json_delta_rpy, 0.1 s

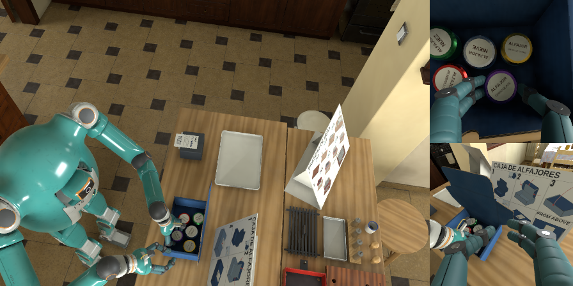R 567 -92 1047, 58 58 -57, 71 -71 0, 20, tips 0 -19 145, 12 18 146, -12 18 146. L 513 49 814, 28 0 -96, 12 -99 4, 50, tips 0 34 145, 12 -34 147, -12 -33 146. Base. Camera 792 -366 2356, -17 51 -84, 92 39 5

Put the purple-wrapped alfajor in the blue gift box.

{"left": {"position": {"x": -0.3, "y": -0.2, "z": -0.6}, "grip": 0.29, "thumb": {"thumb_x": 0.0, "thumb_y": 3.0, "thumb_z": 0.0}, "index": {"index_x": 0.0, "index_y": -3.0, "index_z": 1.0}, "middle": {"middle_x": 0.0, "middle_y": -2.5, "middle_z": 0.5}}}
